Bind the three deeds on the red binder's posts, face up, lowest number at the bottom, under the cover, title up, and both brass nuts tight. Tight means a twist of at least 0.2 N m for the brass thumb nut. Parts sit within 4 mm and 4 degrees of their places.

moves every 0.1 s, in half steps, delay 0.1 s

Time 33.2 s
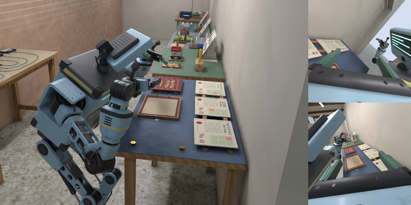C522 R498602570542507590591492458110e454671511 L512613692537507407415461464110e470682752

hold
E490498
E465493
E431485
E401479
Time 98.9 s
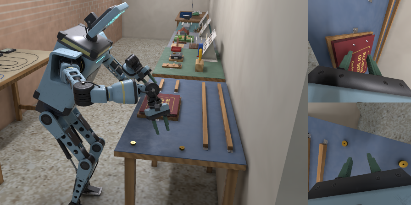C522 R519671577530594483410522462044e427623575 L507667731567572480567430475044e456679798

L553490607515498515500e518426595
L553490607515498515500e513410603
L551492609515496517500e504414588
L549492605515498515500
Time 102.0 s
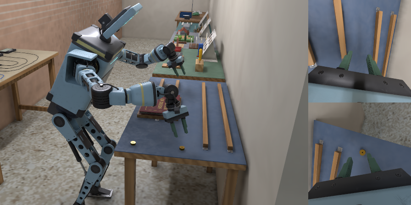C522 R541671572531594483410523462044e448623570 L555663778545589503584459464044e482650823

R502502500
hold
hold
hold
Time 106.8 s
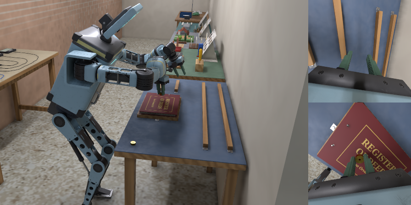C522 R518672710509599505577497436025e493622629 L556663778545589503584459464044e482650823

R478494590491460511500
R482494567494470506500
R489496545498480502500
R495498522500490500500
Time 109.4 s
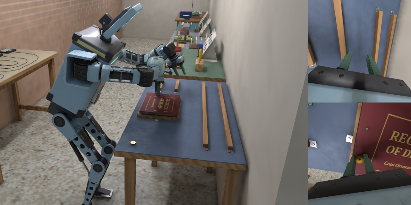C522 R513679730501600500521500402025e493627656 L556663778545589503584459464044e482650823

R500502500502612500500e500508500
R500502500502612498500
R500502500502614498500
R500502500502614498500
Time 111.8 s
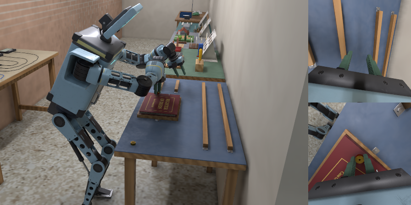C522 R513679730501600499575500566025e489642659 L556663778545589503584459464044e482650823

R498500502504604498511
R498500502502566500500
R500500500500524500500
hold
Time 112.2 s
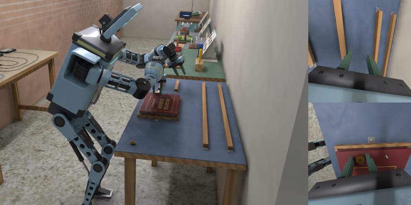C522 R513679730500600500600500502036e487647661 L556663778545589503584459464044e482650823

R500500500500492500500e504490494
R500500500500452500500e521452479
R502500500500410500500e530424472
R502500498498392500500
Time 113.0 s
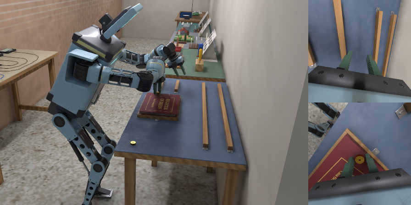C522 R513679730501600500556500583036e492634657 L556663778545589503584459464044e482650823

R500500498498388502500e504482498
R500500500498388502500
R500500500498388502500
R498500500498388502500
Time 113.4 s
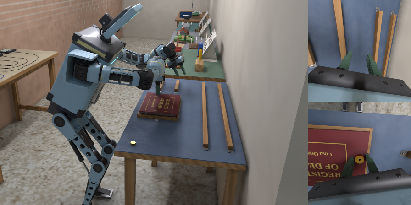C522 R513679730501600500475500597036e493630656 L556663778545589503584459464044e482650823

R500498500500388502500e502486498
R502500500500388500500
R502500500498388500500
R500500500498388502500
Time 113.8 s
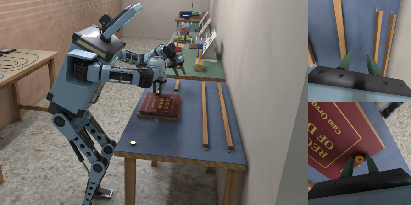C522 R513679730501600501411500546036e493628655 L556663778545589503584459464044e482650823

R500498500498388502500e502486500
R500500500498388500500
R500500500498388500500
R500500500498388502500
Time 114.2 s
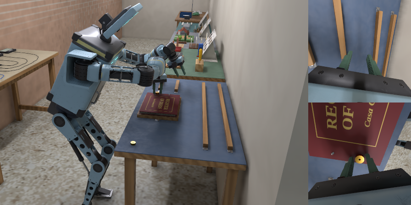C522 R513679730501600500406501465036e493626656 L556663778545589503584459464044e482650823

R500500500498388502500e502488500
R500500500498388502500
R500500500500388500500
R500498500500388500500
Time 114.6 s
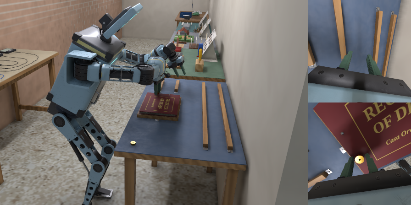C522 R513679730500600500464500407036e494624656 L556663778545589503584459464044e482650823

R500500500498388502500e500490500
R500500500498388502500
R500500500498388502500
R500500500498388502500
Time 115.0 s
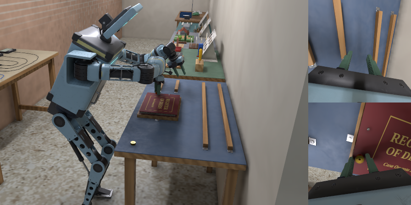C522 R513679730500600500545500411036e494623656 L556663778545589503584459464044e482650823

R500500500500396500500e502492500
R500500500500436500500
R500500498500478500500
R500500500
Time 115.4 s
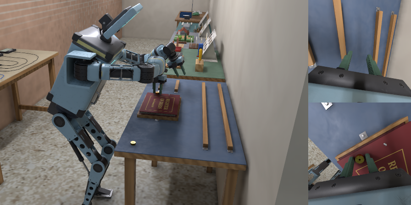C522 R513679730501600500592499461036e494622655 L556663778545589503584459464044e482650823

R500500500500500500500
hold
R500500500500500500464
hold
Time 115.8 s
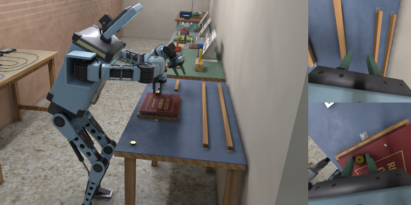C522 R513679730501600500593500462036e494622655 L556663778545589503584459464044e482650823

hold
hold
R500500500500508500500
R500500500500548500500
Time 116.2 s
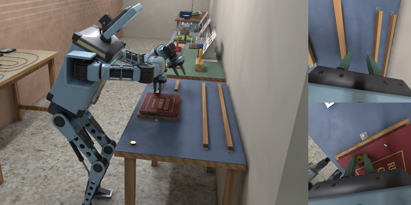C522 R513679730501600500592500462023e494622655 L556663778545589503584459464044e482650823

R500500500502588500500
R500500500502608498500
R500500500502612498500e500500500
R500500500502612498500
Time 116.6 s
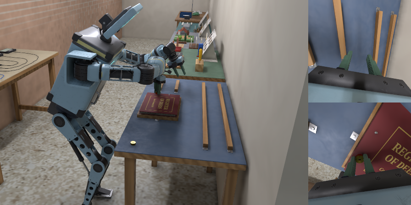C522 R513679730500600500550500414023e494624655 L556663778545589503584459464044e482650823

R500500500502612498500
R500500500502612498500
R500500500502612498500e500502500
R500500500502612498500
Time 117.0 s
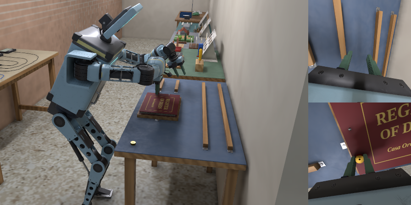C522 R513679730500600500469500405023e493625655 L556663778545589503584459464044e482650823

R500500500502612498500
R500500500502612498500
R500500500502612498500e500504500
R500500500502612498500
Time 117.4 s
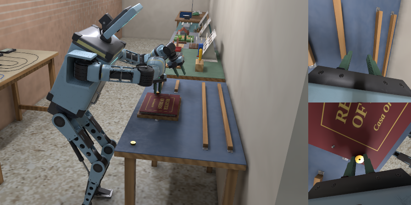C522 R513679730500600500409500459023e493626656 L556663778545589503584459464044e482650823

R500498500502606498500
R500498500502582498500
R500498500502554498500
R500498500502540498500e500498498
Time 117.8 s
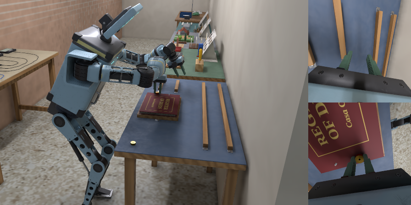C522 R513679730499600500404499527023e493628656 L556663778545589503584459464044e482650823

R500498500500536498500
R500498500500536498500
R500498500500536498500
R500498500500538498500
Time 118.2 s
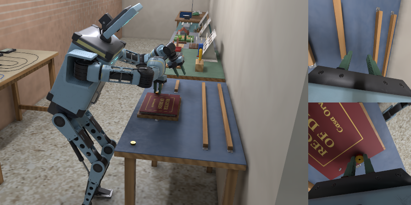C522 R513679730499600500415499552023e493628656 L556663778545589503584459464044e482650823

R500498500500538498500
R500498500500536498500
R500498500500536498500e502496500
R500498500500536498500
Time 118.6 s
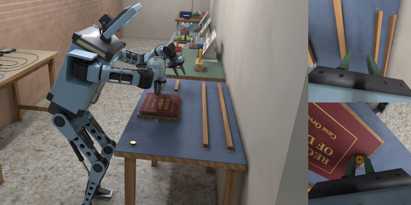C522 R513679730499600500433499574023e493629656 L556663778545589503584459464044e482650823

R500498500500536498500
R500498500500536498500
R500498500500538498500
R500498500500538498500
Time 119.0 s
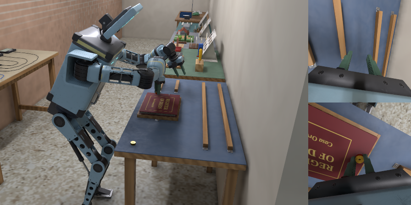C522 R513679730499600500455500589023e493630656 L556663778545589503584459464044e482650823

R500498500500536498500
R500498500500536498500
R500498500500542498500
R500498500500568498500e498500500
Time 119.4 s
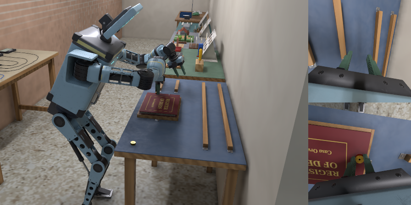C522 R513679730500600500483500598023e493631656 L556663778545589503584459464044e482650823

R500498500502596498500
R500498500502608496500
R500498502502612498500e498512502
R500498502502612498500
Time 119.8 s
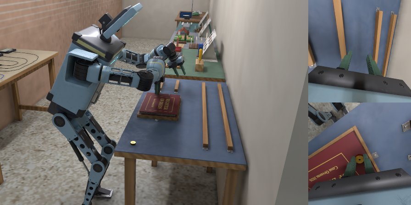C522 R513679730500600500551500586023e492633656 L556663778545589503584459464044e482650823

R498498502502612498500
R498498502502612498500
R498498502502604498513e496514500
R498498502502566498500
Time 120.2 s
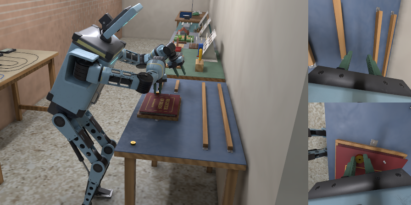C522 R513679730500600499598501520023e491636658 L556663778545589503584459464044e482650823

R500498502502524498500
hold
R500502498500492500500
R500502498500452500500
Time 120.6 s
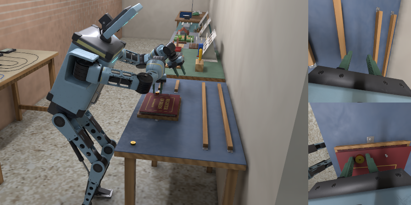C522 R513679730500600500600500501036e491637658 L556663778545589503584459464044e482650823

R500500498498410500500
R500500500498392500500e506478496
R500500502498388502500
R502500500498388502500
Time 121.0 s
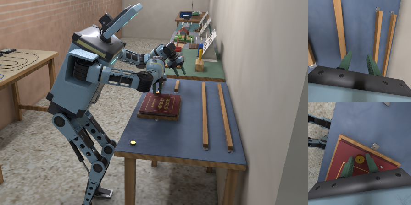C522 R513679730501600500579499562036e492635657 L556663778545589503584459464044e482650823

R500500500500388502500
R500500498500388502500e506482496
R500500500498388502500
R500500500498388500500
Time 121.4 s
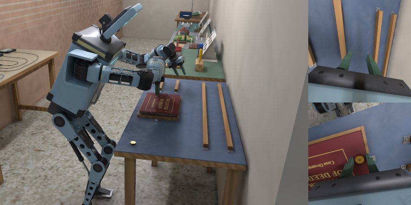C522 R513679730500600500506500600036e492631656 L556663778545589503584459464044e482650823

R500500500498388502500
R500500500498388502500
R500500500498388500500e502484498
R500500500498388500500
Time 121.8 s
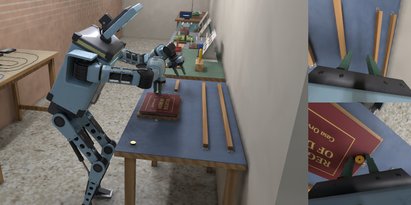C522 R513679730500600500430500571036e493629656 L556663778545589503584459464044e482650823

R500500500498388502500
R500502500498388502500
R500500500498388502500
R500498500498388502500e502486498
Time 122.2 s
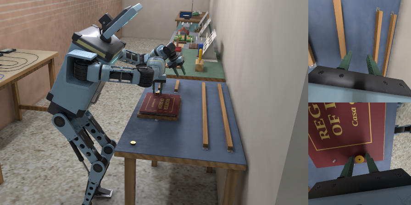C522 R513679730501600500400501495036e493627656 L556663778545589503584459464044e482650823

R500500500500388502500
R502500500500388500500
R500500500498394500500
R500500500498420500500
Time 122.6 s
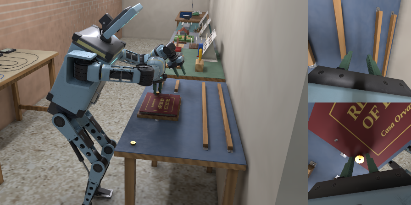C522 R513679730501600501437501423036e493625655 L556663778545589503584459464044e482650823

R500500500498448502500e500490500
R500500500500460502500
R500500500500462500500
R500500500500464500500
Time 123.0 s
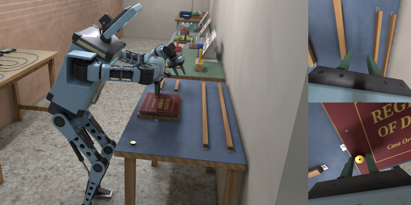C522 R513679730500600500473500404036e494624656 L556663778545589503584459464044e482650823

R500500500500460500500
R500500500500432500500
R500500500498404500500
R500500500498392502500e500490502
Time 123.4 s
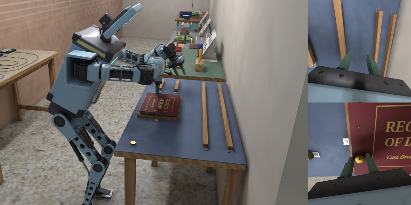C522 R513679730501600500516500401036e494624655 L556663778545589503584459464044e482650823

R500500500498388502500
R500500500498388502500
R500500500498396502500
R500500500500434500500
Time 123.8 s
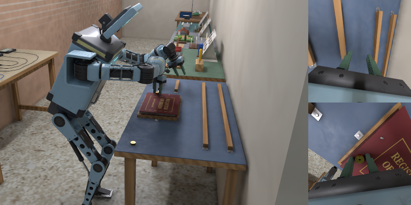C522 R513679730500600500583500445036e494623656 L556663778545589503584459464044e482650823

hold
R500500500500496500500
hold
R500500500
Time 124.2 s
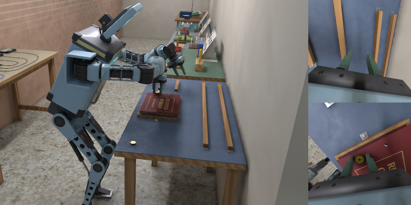C522 R513679730501600500593500463036e494623655 L556663778545589503584459464044e482650823

R500500500500502500464
hold
R500500500500500500500
hold
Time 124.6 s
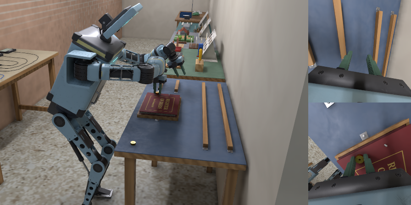C522 R513679730501600500593500462025e494623656 L556663778545589503584459464044e482650823

R500500500500508500500
R500500500500546500500e500496500
R500500500502588500500
R500500500502608498500
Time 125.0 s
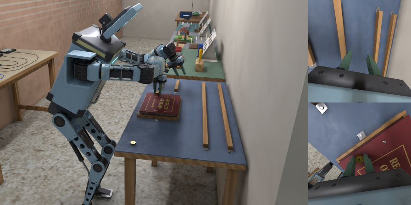C522 R513679730500600500581500442025e494623656 L556663778545589503584459464044e482650823

R502500500502612498500e500502500
R502500500502612498500
R502500500502612498500
R502500500502612498500e500504500
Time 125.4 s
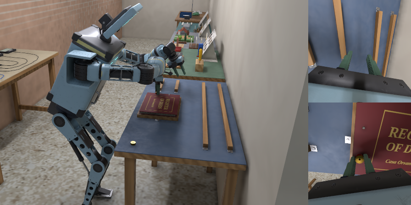C522 R513679730500600500511500401025e494623655 L556663778545589503584459464044e482650823

R502500500502614498500
R502500500502614498500
R502500500502612498500e500504500
R502500500502612498500
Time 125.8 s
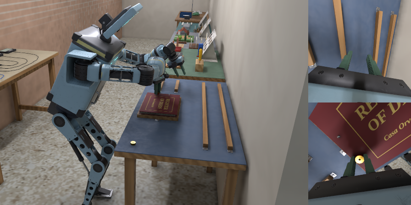C522 R513679730500600500433500426025e493625656 L556663778545589503584459464044e482650823

R500500500502612498500
R500500500502612498500
R500500500502608498500e500504498
R500500500502582498500
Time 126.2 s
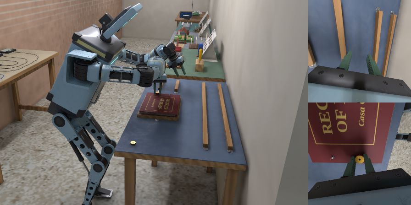C522 R513679730500600500400500500025e493627656 L556663778545589503584459464044e482650823

R500500500502554498500
R500500500500540498500
R500500500500536498500
R500500500500536498500
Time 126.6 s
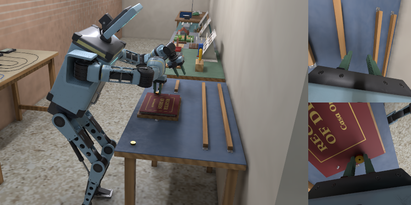C522 R513679730500600500409500540025e493628656 L556663778545589503584459464044e482650823

R500500500500536498500
R500500500500536498500
R500500500500538498500
R500500500500538498500e500498498
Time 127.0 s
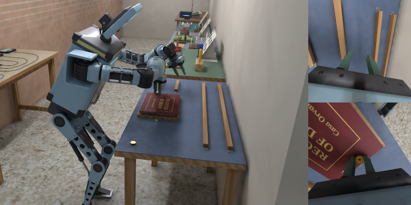C522 R513680730500600500423500564025e493629656 L556663778545589503584459464044e482650823

R500500500500536498500
R500500500500536498500
R500500500500542500500
R500500500502568498500
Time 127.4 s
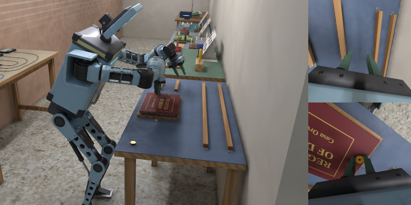C522 R513680730500600500444500583025e493629656 L556663778545589503584459464044e482650823

R500500500502596498500e498508498
R500500500502610498500
R500500500502612500500
R500500500502612500500e498510502
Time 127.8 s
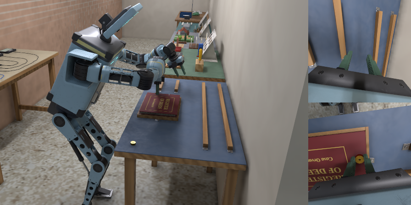C522 R513680730501600500512500599025e492631656 L556663778545589503584459464044e482650823

R500500500502612498500
R500500500502612498500
R500498500502612498500
R500498500502612498500e496516502
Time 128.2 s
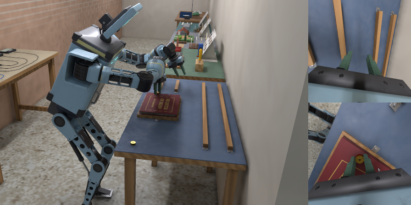C522 R513680730500600500582500557025e492634657 L556663778545589503584459464044e482650823

R498498500502604498511
R498498500502566498500
R500500500
R502502500500504500500
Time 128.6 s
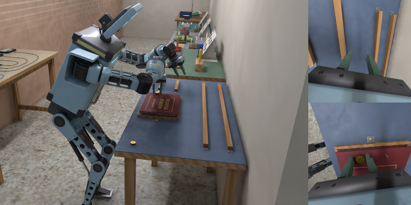C522 R513679730501600500600499500036e491638657 L556663778545589503584459464044e482650823

R500502500500492500500
R500500500500452500500e506484496
R500500500498412500500
R500500500498392502500
